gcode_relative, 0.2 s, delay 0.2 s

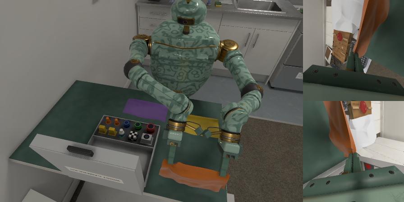R 750 -29 150, 62 -7 -78, 78 -7 62, 2. L 773 157 149, 61 -6 -79, -78 8 -62, 2. Base. Camera 1121 -64 798, -72 -8 -69, -13 99 1

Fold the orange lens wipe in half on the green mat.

T1 G91 G1 X-2.6 Y0.6 Z-16.4 A0.2 B0.3 C0.1 S0.0
T2 G91 G1 X-3.0 Y0.5 Z-16.2 A0.1 B0.3 C0.0 S0.0
